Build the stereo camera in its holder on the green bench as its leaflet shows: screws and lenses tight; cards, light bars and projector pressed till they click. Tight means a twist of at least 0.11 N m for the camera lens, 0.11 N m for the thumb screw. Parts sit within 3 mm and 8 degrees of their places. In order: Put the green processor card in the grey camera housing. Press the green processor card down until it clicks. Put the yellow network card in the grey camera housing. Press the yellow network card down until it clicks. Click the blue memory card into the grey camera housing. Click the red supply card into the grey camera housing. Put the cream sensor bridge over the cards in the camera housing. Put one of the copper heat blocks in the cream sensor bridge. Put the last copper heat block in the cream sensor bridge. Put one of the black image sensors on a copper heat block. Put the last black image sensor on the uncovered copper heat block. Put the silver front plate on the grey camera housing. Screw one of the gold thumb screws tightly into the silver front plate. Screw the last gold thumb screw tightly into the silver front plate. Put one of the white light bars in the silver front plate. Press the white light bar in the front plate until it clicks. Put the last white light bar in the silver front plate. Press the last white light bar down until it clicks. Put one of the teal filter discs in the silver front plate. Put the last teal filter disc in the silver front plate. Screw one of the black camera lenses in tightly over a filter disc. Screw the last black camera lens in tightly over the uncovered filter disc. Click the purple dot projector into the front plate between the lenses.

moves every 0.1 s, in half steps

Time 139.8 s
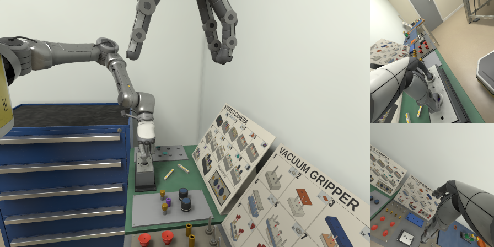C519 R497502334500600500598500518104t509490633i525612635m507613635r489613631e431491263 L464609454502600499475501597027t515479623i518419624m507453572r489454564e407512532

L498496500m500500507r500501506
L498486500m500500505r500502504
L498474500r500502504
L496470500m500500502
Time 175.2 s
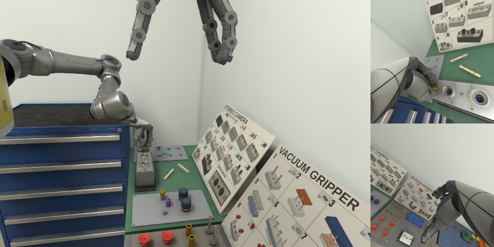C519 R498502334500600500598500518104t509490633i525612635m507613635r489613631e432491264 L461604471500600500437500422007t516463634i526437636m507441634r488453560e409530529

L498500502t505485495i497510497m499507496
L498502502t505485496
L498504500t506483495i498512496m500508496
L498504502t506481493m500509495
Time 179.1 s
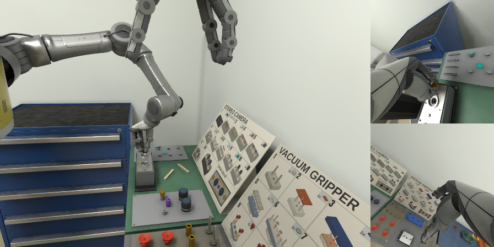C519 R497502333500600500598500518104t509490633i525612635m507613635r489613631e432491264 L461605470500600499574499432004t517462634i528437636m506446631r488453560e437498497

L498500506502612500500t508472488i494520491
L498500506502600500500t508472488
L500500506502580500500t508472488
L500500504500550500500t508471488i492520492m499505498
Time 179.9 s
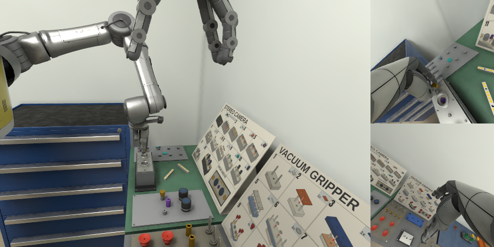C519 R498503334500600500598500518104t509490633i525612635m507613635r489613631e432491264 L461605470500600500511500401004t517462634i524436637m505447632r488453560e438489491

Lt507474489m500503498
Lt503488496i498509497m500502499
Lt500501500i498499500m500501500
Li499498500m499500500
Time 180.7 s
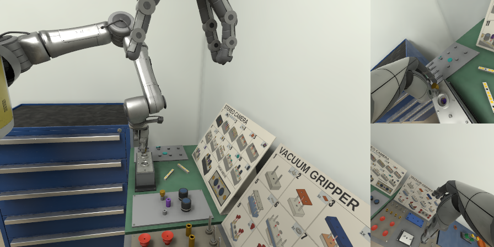C519 R497502334500600500598500518104t509490633i525612635m507613635r489613631e432491264 L460605471500600500511500401008t516464634i524433636m505446631r488453560e438489491

Lt499507500i500495499m501485503r500502505
Lt499507500i502498499m501483503r500501506
Lt499507500m501493502r501501506
L500496498500480498500t499506501r501501505
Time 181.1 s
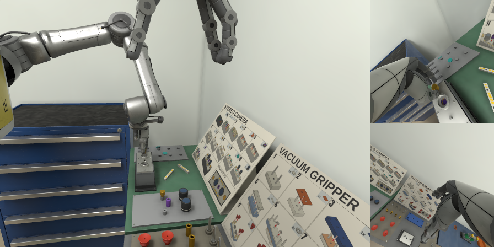C519 R497502334500600500598500518104t509490633i525612635m507613635r489613631e432491264 L460605471500600501512501401022t516467633i525430635m506429635r489455567e437489491

L502492498500456498500t499506502r500502504
L504492498498426498500t499506502r500501503e502524510
L500494500498400500500t500501501e499536522
L498494502498388500500t501497500
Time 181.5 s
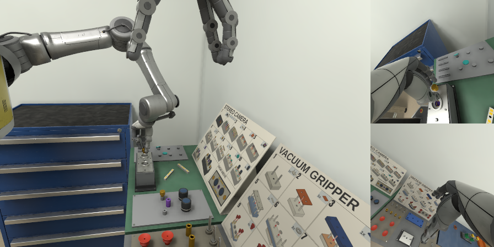C519 R498503334500600500598500518104t509490633i525612635m507613635r489613631e432491264 L461604471500600501565500424026t515472635i525430635m506430635r489456571e438493493

L496496502498386500500t501496499i500501500
L496498502498384498500e482540547
L496498502498384498500
L498498502498384500500
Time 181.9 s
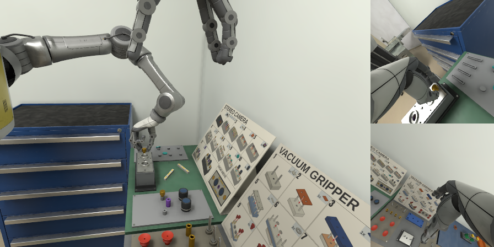C519 R498502334500600500598500518104t509490633i525612635m507613635r489613631e431491264 L461604471501600501600500497022t515469634i525431635m506430635r489456571e434501503

L498498502496384500500e458528566
L498500502496384498500
L496498502498384498500
L496498502498384498500
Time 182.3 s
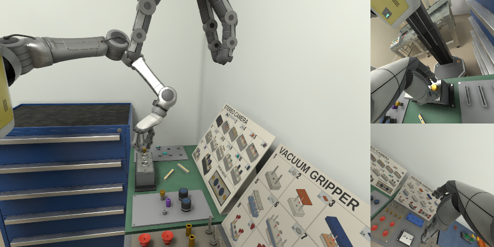C519 R498502334500600500598500518104t509490633i525612635m507613635r489613631e431491263 L461604471500600502569499572022t515469634i525431635m506430635r489456571e423504518

L496496500496384498500e422494569
L498496500496384498500
L498496500498384498500
L498496500498384498500
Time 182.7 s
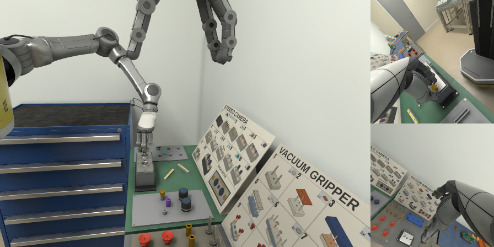C519 R497502334500600500598500518104t509490633i525612635m507613635r489613631e432491264 L461604471500600502504498600022t515469634i525431635m506430635r489456571e407501531

L498498500496384498500
L498498500496384498500
L498496498498384498500
L500494496498384496500e511470486
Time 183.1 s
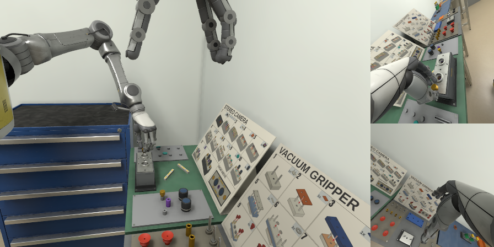C519 R497502334500600500598500518104t509490633i525612635m507613635r489613631e432491264 L461604471499600500421500562022t515469634i525431635m506430635r489456571e399494534

L502494498500384496500e514510493
L498500502500384498500e514550505
L492504504502384502500e536566493
L492504504502384502500e565552470
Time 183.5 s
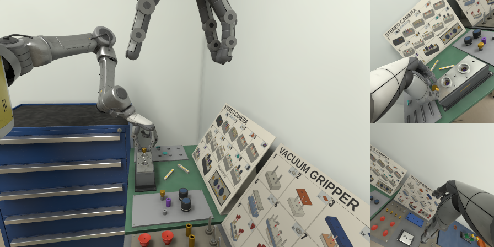C519 R497502334500600500598500518104t509490633i525612635m507613635r489613631e432491264 L461604471499600498402499482022t515469634i525431635m506430635r489456571e403501533

L494504500502386500500e588538443
L498504498504400500500
L498504498504420500500t500501500i500501500
L496500500504450500500t500497500i500504500m500503500e543508464
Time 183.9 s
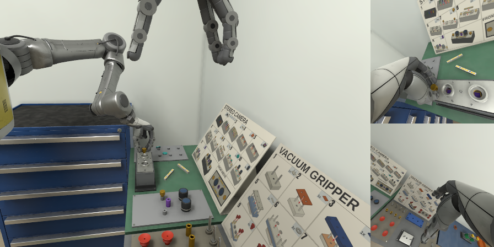C519 R498503334500600500598500518104t509490633i525612635m507613635r489613631e432491264 L461605470500600499433499426022t515469634i525431635m506430635r489456571e417507524

Lt501496500i500505500m500504500
Li500505500
Lt501497501i500505500m500504501
Lt500497501i500505500m500504501
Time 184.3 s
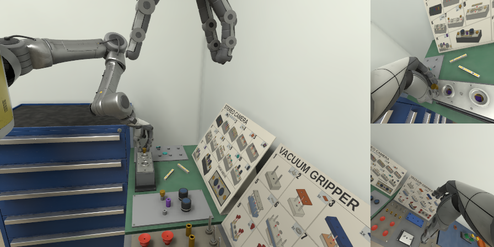C519 R497502334500600500598500518104t509490633i525612635m507613635r489613631e432491264 L461604471501600500436500423013t516465635i526437636m506435636r489456571e419507521

Lt501496500i500500499m500505500
Lt500500499m500506499
Lt501491497i499506498m500504498
Lt502481494i498511497m500507496r500500497
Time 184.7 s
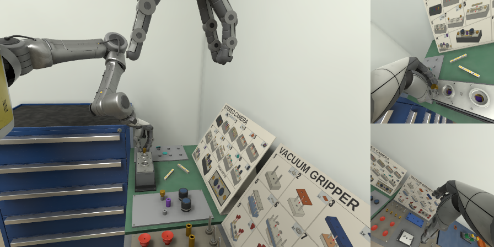C519 R498502334500600500598500518104t509490633i525612635m507613635r489613631e432491264 L461605471500600500436500423011t516465634i526437635m507438636r489456571e420507521

Lt502477493i498513497m500509495
L498498500500516500500t502478493r500500497
L498498500500542500500t502479493r500500497
L498500500500572500500t502479493r500500497e450488544
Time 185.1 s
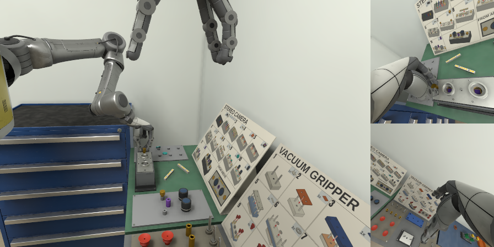C519 R498502334500600500598500518104t509490633i525612635m507613635r489613631e432491264 L461604470500600500426500433008t516463635i526439636m507438635r489456567e417506524

L498500502500598500500t502478492m499510495r500500497
L496500500498610500500t503475491i497512495m499511495r500499497
L496500502498614500500t503472489i497513494m499512494r500499497
L496498502498616498500t503471488i496514494m499513494r500499497
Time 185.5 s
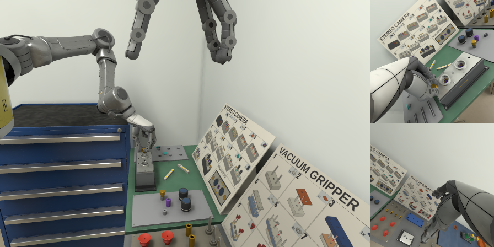C519 R497502334500600500598500518104t509490633i525612635m507613635r489613631e432491264 L461605470499600501400499502008t516463634i526439636m507438635r489455563e401503535

L498498502498614498500t503471488m499513493
L498498502498614500500t503472488i496515494r500499498
L498498502498614500500t503472488
L500498500498614500500t503472488r500499499e553480466
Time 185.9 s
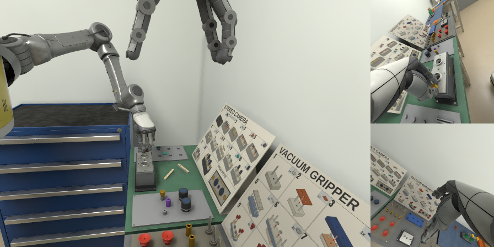C519 R497502334500600500598500518104t509490633i525612635m507613635r489613631e432491264 L461605471501600501435500576007t516462634i526439636m506438635r489454560e398496535

L500498500500614500500t503472488e557504468
L498498500500614502500t503472489e559530470
L498498500502612502500t503472489e567544464
L500498502502612502500t502472488
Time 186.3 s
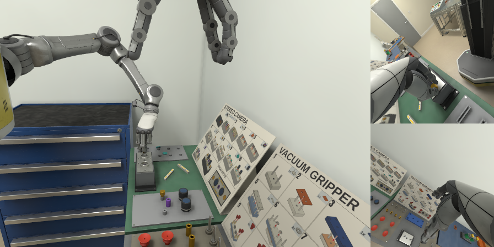C519 R498502334500600500598500518104t509490633i525612635m507613635r489613631e432491264 L461605471501600500523500597007t517462634i526438636m506438635r489454560e409500529

L498498500502614502500t502473488
L500498500502614502500t502473488
L500498500502614502500t502473488
L498498500502612500500t502473489
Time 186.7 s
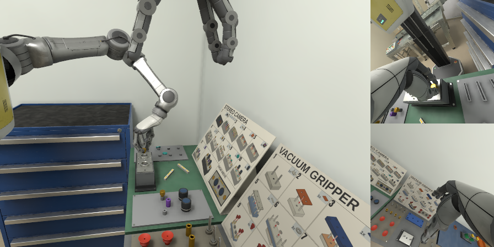C519 R498503334500600500598500518104t509490633i525612635m507613635r489613631e431491264 L461605471501600499588500547007t517462634i526439636m506438635r489454560e425503515

L498498500502614500500t502473489
L498498500502614500500t502473489
L498498500504612500500t502473489e543478428
L498498500504612500500t502472489
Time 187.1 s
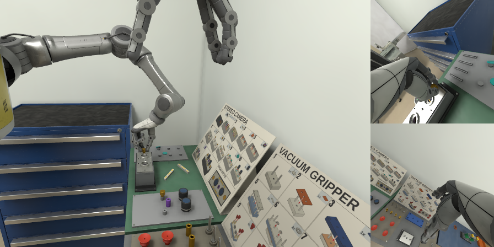C519 R498503334500600500598500518104t509490633i525612635m507613635r489613631e431491264 L461605471501600500594499466007t516462634i526439636m506438635r489454560e434500502

L498498500502614500500t502472489
L498498502502612500500t502472489e518462449
L496498502502612500500t501472489
L498498502502598502500t501472489e502484490
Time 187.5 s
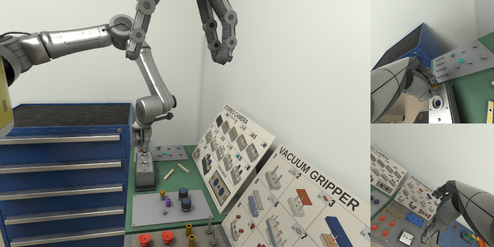C519 R497502334500600500598500518104t509490633i525612635m507613635r489613631e432491264 L461605470501600500539500408007t516462634i526439636m506438635r489454560e438492492

L498498502502576502500t501472488m500512494
L498498502500546500500t501472489
Lt501472488
Lt501472489
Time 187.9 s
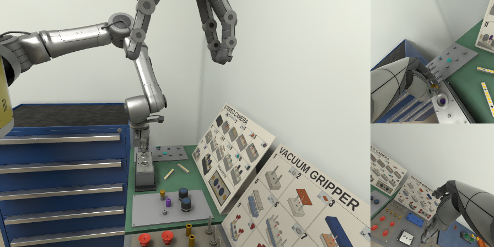C519 R497502334500600500598500518104t509490633i525612635m507613635r489613631e432491264 L461605470500600500510500401007t516462634i526439636m506438635r489454560e437490492

Lt501472489
Lt501475490i497514494m500511494
Lt500488497i499506498m500505498
Lt500501500i500499500m499500500
Lm500499500
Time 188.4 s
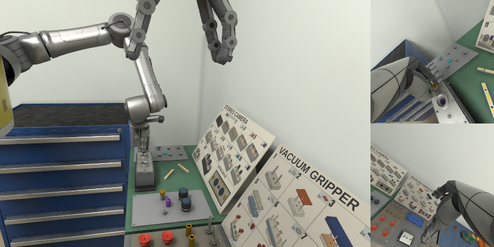C519 R497502334500600500598500518104t509490633i525612635m507613635r489613631e432491264 L461605471500600500511500401010t516464635i526438636m506438636r489454560e437490492

hold
Lt500500499i500499500m500499500
Lt500501500i500498500m500498500
Lt499505500i500493500m500494500r500501502
Lt499505500m501492500r500501505
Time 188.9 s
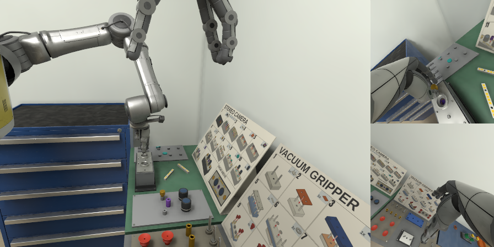C519 R498502334500600500598500518104t509490633i525612635m507613635r489613631e432491264 L461605471500600500512500401015t516466634i526435636m506434636r489454561e437490492

Lt499505500m501496500r500501506
Lt500501500r500501506
Lt500499500r500501505
Lt500498500r500501504
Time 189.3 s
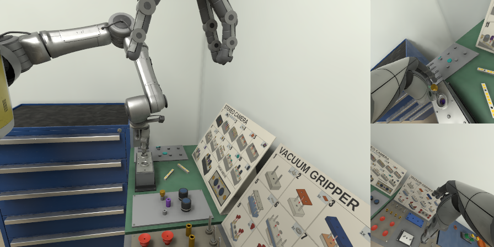C519 R498502334500600500598500518104t509490633i525612635m507613635r489613631e431491264 L461605470500600500512500401023t515470634i526430636m507430636r489456569e437490492

L496498502500482500500r500501503
L496498502500458500500
L498496502500428498500
L500496502500404498500
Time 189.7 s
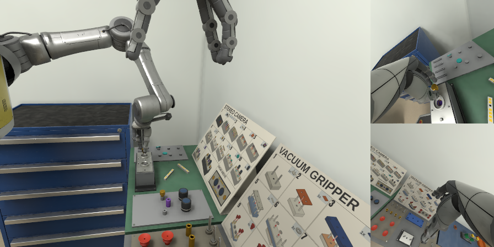C519 R498502334500600500598500518104t509490633i525612635m507613635r489613631e431491264 L461604470501600501548500413022t515469634i526430636m507430636r489457571e437493494

L498496504498390500500
L498496504498386500500e487544538
L496498504498386500500
L496498502498386500500
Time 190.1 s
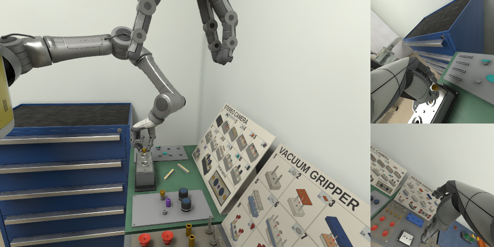C519 R498503334500600500598500518104t509490633i525612635m507613635r489613631e431491264 L461604471500600501597500477022t515469634i526430636m507430636r489457571e435501502

L496498502498386500500e466526555
L496500504498386498500
L498500504498386498500
L496498504498386498500
